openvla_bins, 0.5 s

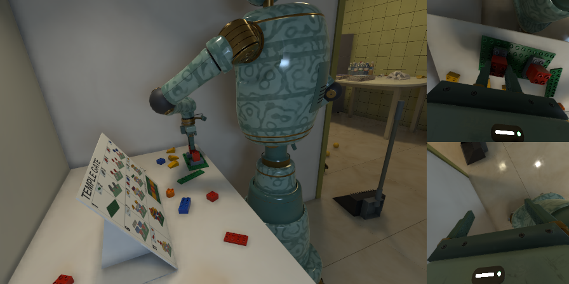R 455 10 1269, 51 77 37, 8 39 -92, 110. L -112 21 1112, 8 93 37, 29 33 -90, 30. Base. Camera 1240, -8 -93 -37

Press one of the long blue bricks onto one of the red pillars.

128 128 128 128 128 128 255 128 122 125 128 128 128 108 128 128 128
